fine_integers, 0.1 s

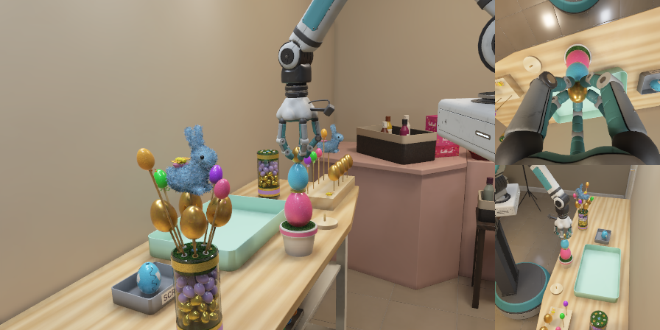R 461 -281 281, -1 0 -100, 100 1 -1, 27, tips 0 -21 146, 20 -7 146, 13 18 146, -13 18 146, -21 -6 146. Base. Camera 462 848 507, 12 -97 -22, -99 -11 -4
46065,-28104,28112,-22026,-22342,106,2719,0,-2104,14649,1983,-701,14631,1307,1777,14610,-1252,1770,14597,-2059,-588,14608,0,0,0

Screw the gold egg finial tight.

46027,-28094,27938,-26474,-16798,99,1271,0,-471,13797,-148,9,13383,-94,-24,13310,48,-31,13297,79,-56,13370,2,2,1
